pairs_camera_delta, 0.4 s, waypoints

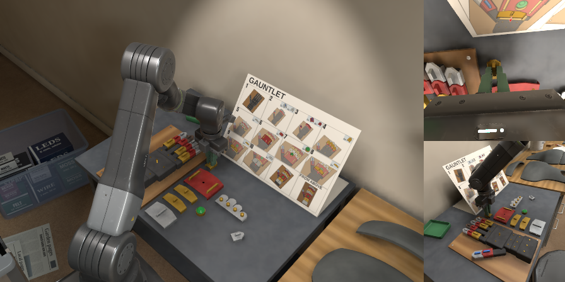R -1 68 1445, 0 73 69, 73 47 -50, 8. Base. Camera 1057, 0 -73 -69

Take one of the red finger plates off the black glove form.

position x=-1 y=-10 z=-8 grip=+11 | base forward=+0 left=+0 turn_left=+0.0
